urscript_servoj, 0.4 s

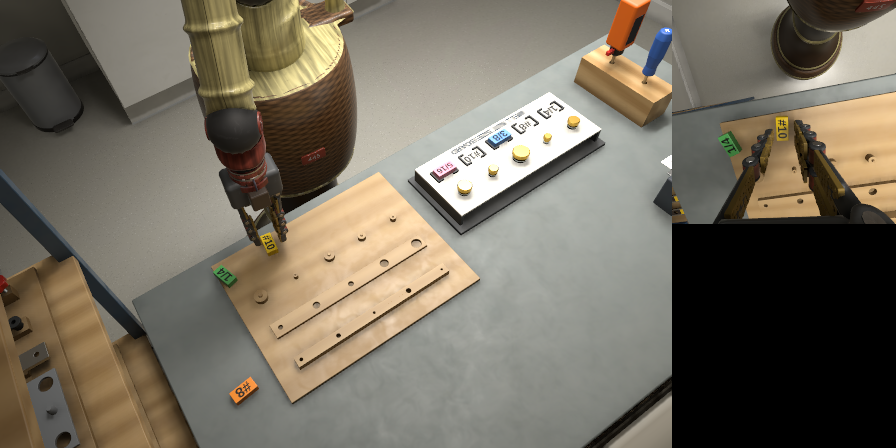R joints 25 10 32 115 -3 23 -20, 412 -184 59, -1 -2 -100, 3 100 -2, 33. Torso joints 261. Base. Camera 1026 -256 891, -55 19 -81, 45 89 -9
servoj([0.4382, 0.1736, 0.5544, 2.0093, -0.0542, 0.3997, -0.3544])
rq_move(191)
set_torso([0.261])
set_base([0.000, 0.000, 0.0000])

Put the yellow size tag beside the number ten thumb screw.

servoj([0.4598, 0.1871, 0.5783, 2.0125, -0.0037, 0.3333, -0.4168])
